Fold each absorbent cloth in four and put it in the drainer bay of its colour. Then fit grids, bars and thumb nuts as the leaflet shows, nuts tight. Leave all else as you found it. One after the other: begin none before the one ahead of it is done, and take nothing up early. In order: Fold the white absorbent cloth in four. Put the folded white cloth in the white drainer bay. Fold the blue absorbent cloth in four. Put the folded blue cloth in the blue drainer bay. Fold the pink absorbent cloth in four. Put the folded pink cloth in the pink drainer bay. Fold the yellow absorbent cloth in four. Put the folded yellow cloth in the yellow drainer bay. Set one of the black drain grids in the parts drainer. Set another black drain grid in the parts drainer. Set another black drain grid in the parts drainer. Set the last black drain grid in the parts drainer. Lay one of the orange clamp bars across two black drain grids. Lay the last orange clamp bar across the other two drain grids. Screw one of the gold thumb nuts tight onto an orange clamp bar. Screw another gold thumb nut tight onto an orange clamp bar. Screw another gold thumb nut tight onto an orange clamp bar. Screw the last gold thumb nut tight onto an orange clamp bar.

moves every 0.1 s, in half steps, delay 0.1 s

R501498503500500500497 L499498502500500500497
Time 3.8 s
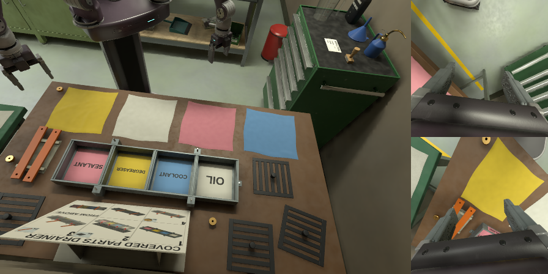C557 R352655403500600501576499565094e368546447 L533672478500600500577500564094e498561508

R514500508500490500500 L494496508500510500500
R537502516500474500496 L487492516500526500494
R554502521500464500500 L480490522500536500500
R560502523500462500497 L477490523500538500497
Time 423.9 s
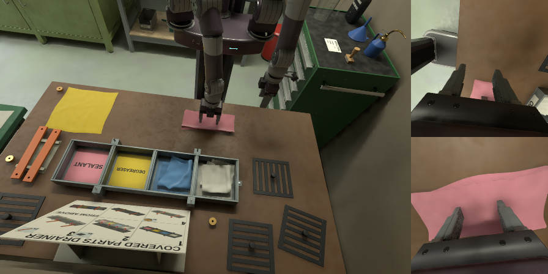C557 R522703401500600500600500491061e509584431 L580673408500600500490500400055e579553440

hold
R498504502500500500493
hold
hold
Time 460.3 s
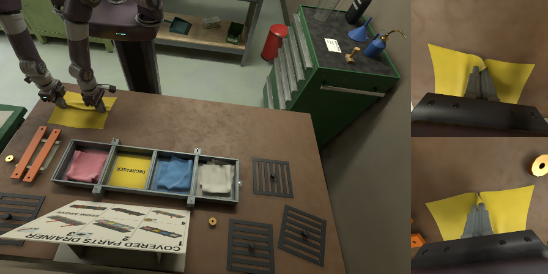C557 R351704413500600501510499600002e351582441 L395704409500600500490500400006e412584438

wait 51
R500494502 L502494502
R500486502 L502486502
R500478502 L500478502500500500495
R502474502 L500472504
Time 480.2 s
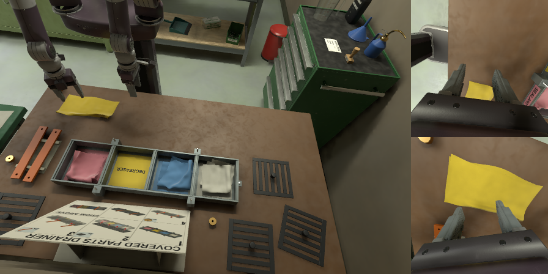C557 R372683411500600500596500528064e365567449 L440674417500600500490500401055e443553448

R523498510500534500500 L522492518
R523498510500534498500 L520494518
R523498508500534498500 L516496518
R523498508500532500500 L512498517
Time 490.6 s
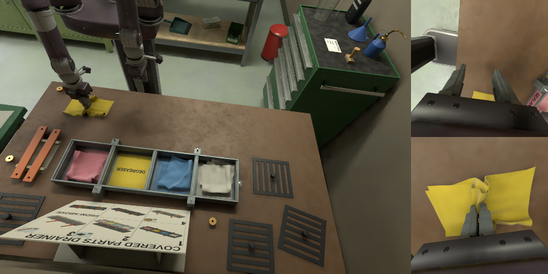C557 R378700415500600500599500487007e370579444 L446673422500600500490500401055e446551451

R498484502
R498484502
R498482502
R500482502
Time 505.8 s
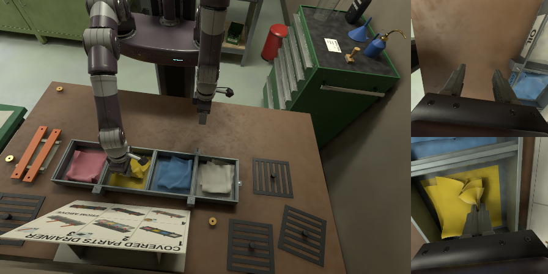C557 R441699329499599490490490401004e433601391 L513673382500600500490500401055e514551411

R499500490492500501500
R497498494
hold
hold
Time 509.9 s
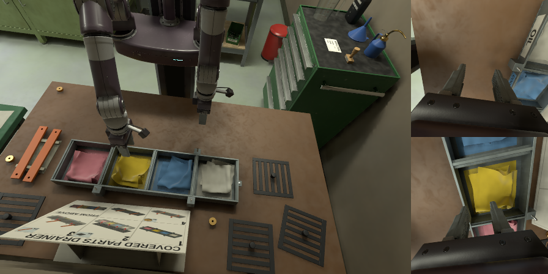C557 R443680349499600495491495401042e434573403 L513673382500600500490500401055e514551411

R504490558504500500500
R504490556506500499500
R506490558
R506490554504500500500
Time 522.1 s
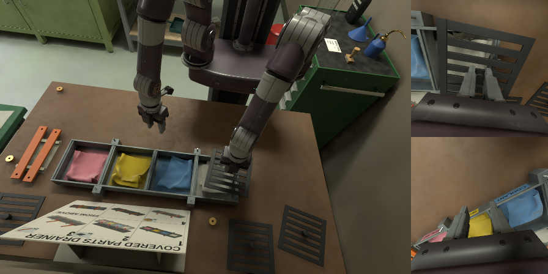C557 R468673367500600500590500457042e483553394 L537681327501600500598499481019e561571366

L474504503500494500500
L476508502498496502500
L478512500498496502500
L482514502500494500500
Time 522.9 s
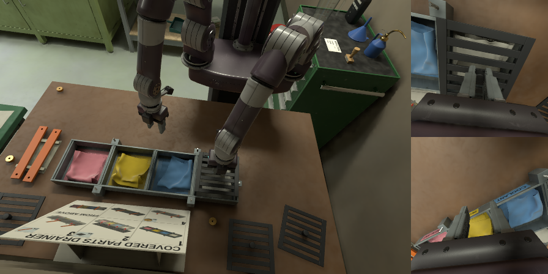C557 R468673367500600500590500457042e483553394 L528687327500600501600500490019e556577365

hold
hold
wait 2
L504496500
hold
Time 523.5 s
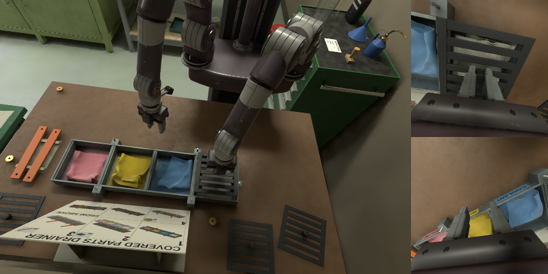C557 R468673367500600500590500457042e483553394 L528687327500600500600500490019e556577365

hold
hold
L500502500
L500506500
L500508498
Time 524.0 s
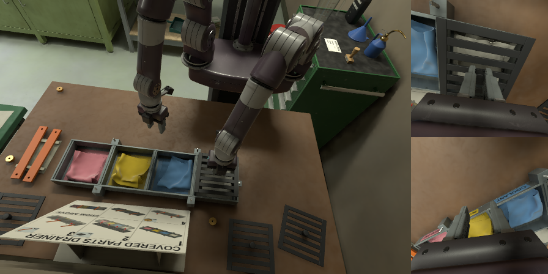C557 R468673367500600500590500457042e483553394 L528687327500600501600500490019e556578365

L498506498
L498506498
L498506498
L500506498
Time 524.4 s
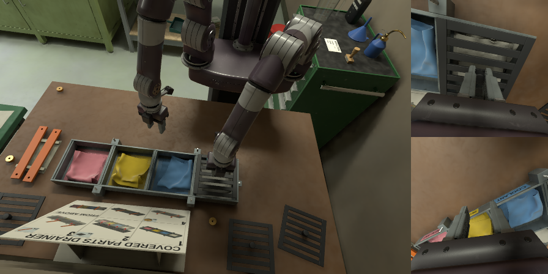C557 R468673367500600500590500457042e483553394 L527689326500600501600500490019e555580364

L500506498
hold
hold
hold
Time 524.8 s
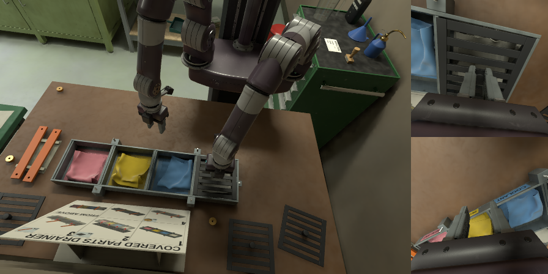C557 R468673367500600500590500457042e483553394 L527690325500600500600500490019e555581363

L502498500
L502500500
L504502500
L504504502
L502504502
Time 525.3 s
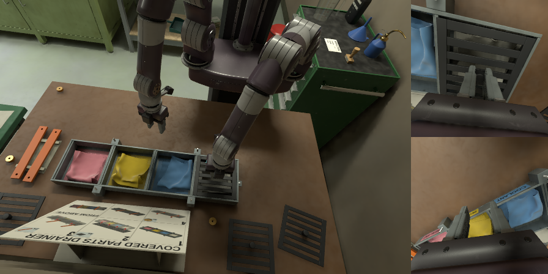C557 R468673367500600500590500457042e483553394 L527691325500600501600500490019e555581363

L502504502
L502504502
L502508502
L502510502500500498500
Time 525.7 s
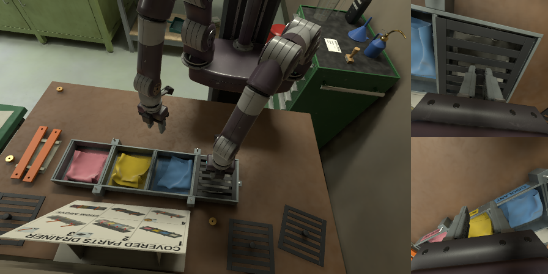C557 R468673367500600500590500457042e483553394 L527691325500600500600501490019e555582363

hold
L502512502
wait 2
L502508502
L502504502
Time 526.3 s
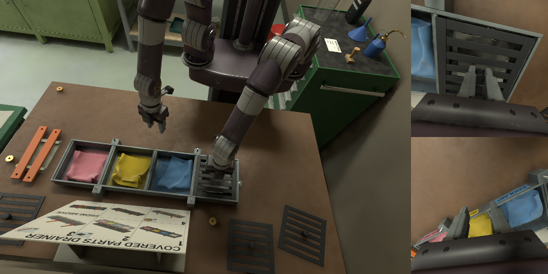C557 R468673367500600500590500457042e483553394 L527691325500600500600500490019e555582363

L502502502
L502498502
hold
L502498502500500500519
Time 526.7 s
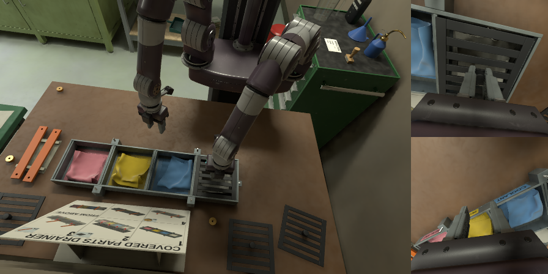C557 R468673367500600500590500457042e483553394 L527691325500600500600500490019e555582363

hold
hold
hold
L502496502
L502486502
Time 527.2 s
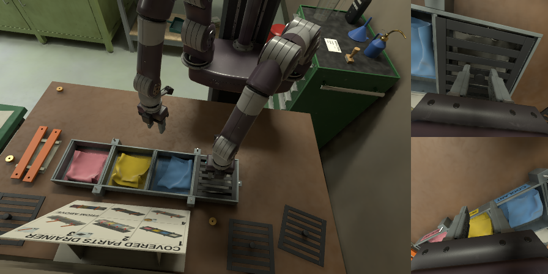C557 R468673367500600500590500457042e483553394 L527691325500600501600500490038e555582363

L502472502
L502464502500500500504
L502464504500500500503
L508464503
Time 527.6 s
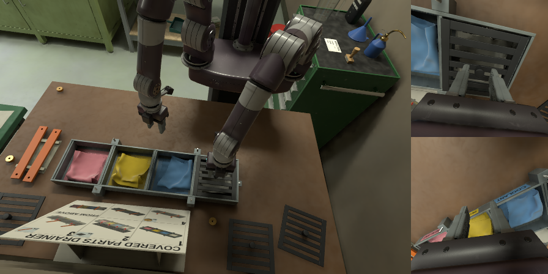C557 R468673367500600500590500457042e483553394 L527685325500600500600500490041e556577365

L512464501
L514462499
L514466501
L510478501500500500504
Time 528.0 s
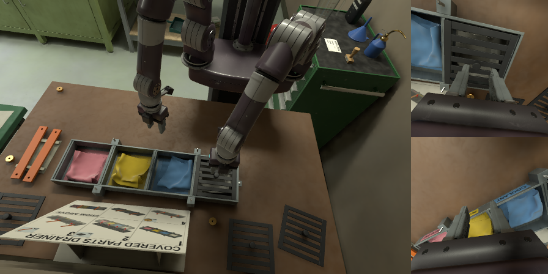C557 R468673367500600500590500457042e483553394 L529678325500600500600500490041e559571366

L504490502
L500498502500500500497
hold
hold
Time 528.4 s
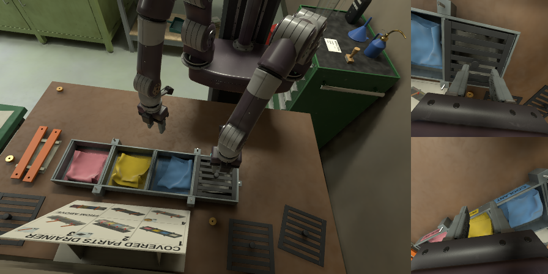C557 R468673367500600500590500457042e483553394 L529677325500600500600500490042e559571366

hold
hold
L500516502500500500497
L496532502500500500494
L492540503
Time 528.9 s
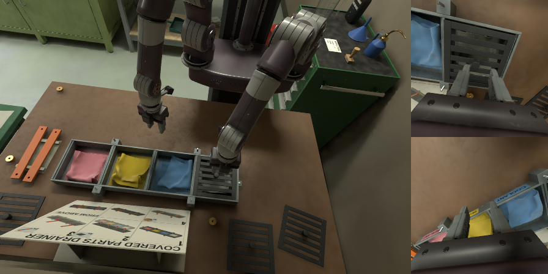C557 R468673367500600500590500457042e483553394 L529680325500600501600500490036e558573366

L492538503
L496534502
L500530502498500500496
L502526502
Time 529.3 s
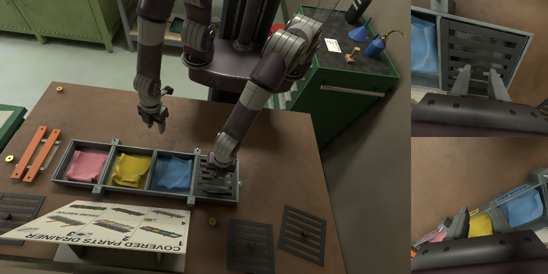C557 R468673367500600500590500457042e483553394 L527688325500600500600500490032e556579364

L502526502
L502514500
hold
hold
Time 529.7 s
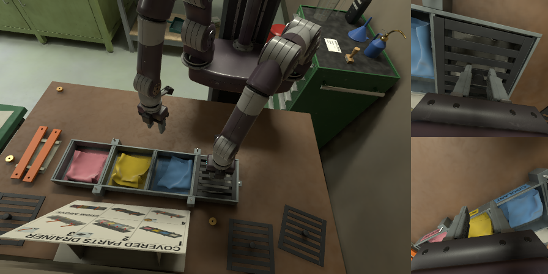C557 R468673367500600500590500457042e483553394 L527692325500600500600500490032e555582363

L502498504500500500492
hold
L502498502
hold
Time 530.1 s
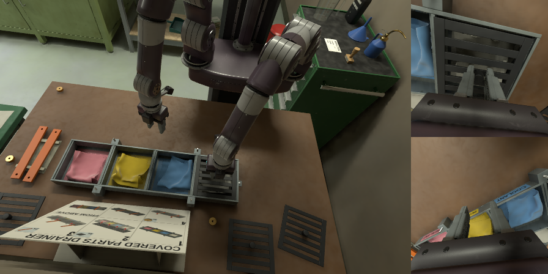C557 R468673367500600500590500457042e483553394 L528692325501600500600499490024e555582363

L502498502500500500493
L502498502
L502498502500500500490
hold
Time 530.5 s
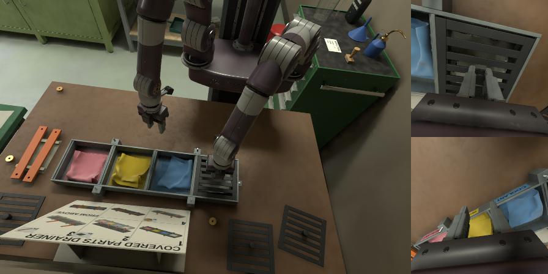C557 R468673367500600500590500457042e483553394 L528692325501600500600499490019e555582363

L502498502500500500490
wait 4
L502498504
hold
L502500502
L502502502
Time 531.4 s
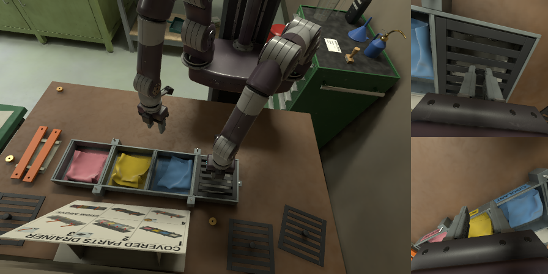C557 R468673367500600500590500457042e483553394 L528692325501600500600499490019e555582363

hold
L500502502
L502502502500500502500
hold
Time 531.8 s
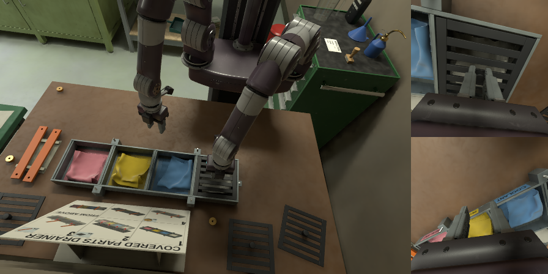C557 R468673367500600500590500457042e483553394 L528692325501600500600499490019e555582363

L502504502
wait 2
L502502502
L502500502500500500515
hold
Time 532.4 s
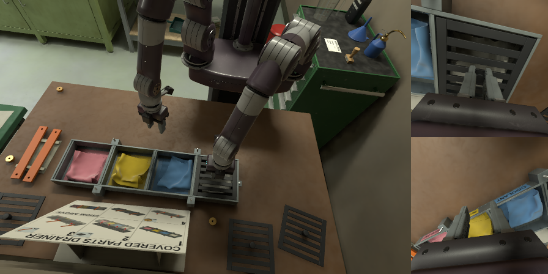C557 R468673367500600500590500457042e483553394 L528692325501600500600499490026e555582363

L502498502500500500511
hold
L502494502
L502482502
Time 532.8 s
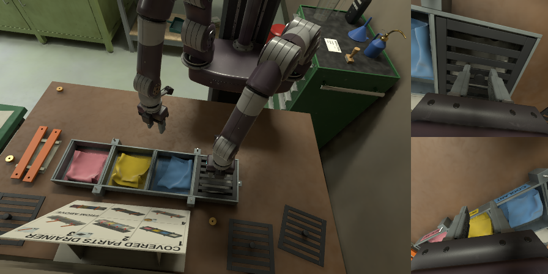C557 R468673367500600500590500457042e483553394 L528692325501600500600499490037e555582363

L502468502
L502460502
L502460502500500500504
L506464497
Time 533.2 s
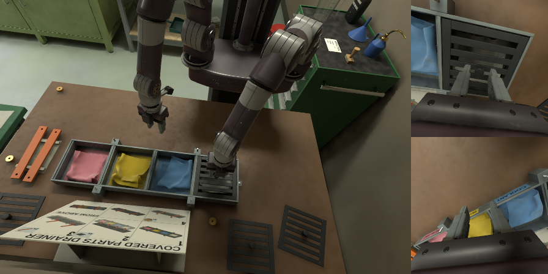C557 R468673367500600500590500457042e483553394 L528685325501600500600499490041e556577365

L509466491
L513468489
L513470489
L510482495
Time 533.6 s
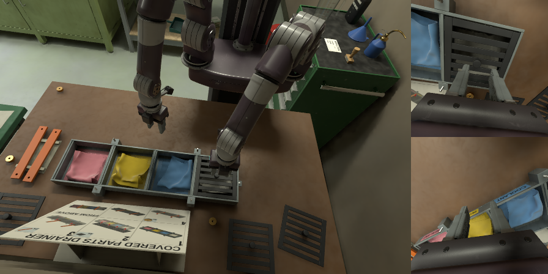C557 R468673367500600500590500457042e483553394 L529678323501600500600499490041e559573365

L504492500500500500504
L502498502
L502498502500500500497
hold
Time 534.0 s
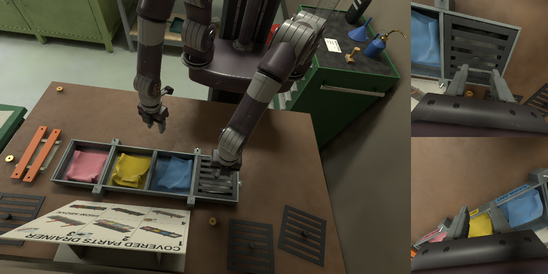C557 R468673367500600500590500457042e483553394 L530678323501600500600499490042e559573365

hold
L523500468494500503500
L545500433488500503500
L556500420486502501500
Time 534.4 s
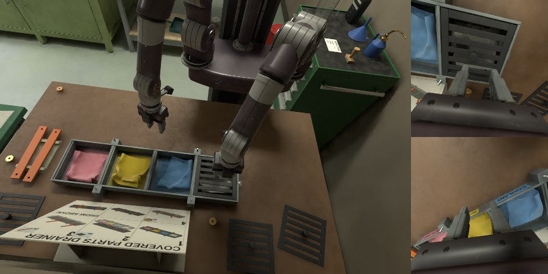C557 R468673367501600500590500457042e483553394 L534678316500600497600500490042e562573363

L555500424486502501500
L549500427486502501500
L547502431486500501500
L542502435486500501500
